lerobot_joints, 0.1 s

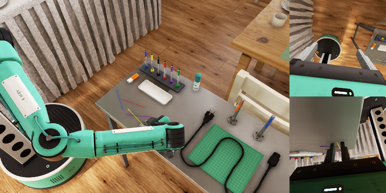R joints -33 67 33 63 117 -105 62, 305 -707 15, 11 75 -65, -99 15 0, 17. L joints 101 -4 -66 65 91 -115 72, 582 -114 392, 0 0 -100, 0 -100 0, 110. Torso joints 596. Camera -11 -1045 821, 42 43 -80, 66 -75 -5
{"right_j1.pos": -32.6, "right_j2.pos": 67.1, "right_j3.pos": 32.9, "right_j4.pos": 63.1, "right_j5.pos": 116.6, "right_j6.pos": -104.6, "right_j7.pos": 62.2, "right_grip.pos": 15, "left_j1.pos": 101.4, "left_j2.pos": -4.5, "left_j3.pos": -66.2, "left_j4.pos": 65.1, "left_j5.pos": 91.1, "left_j6.pos": -115.4, "left_j7.pos": 72.3, "left_grip.pos": 100, "t1.pos": 596.1}

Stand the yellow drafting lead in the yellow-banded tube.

{"right_j1.pos": -32.3, "right_j2.pos": 67.0, "right_j3.pos": 32.3, "right_j4.pos": 62.9, "right_j5.pos": 116.4, "right_j6.pos": -104.3, "right_j7.pos": 62.1, "right_grip.pos": 15, "left_j1.pos": 101.4, "left_j2.pos": -4.6, "left_j3.pos": -66.2, "left_j4.pos": 64.8, "left_j5.pos": 91.0, "left_j6.pos": -115.4, "left_j7.pos": 72.2, "left_grip.pos": 100, "t1.pos": 595.7}
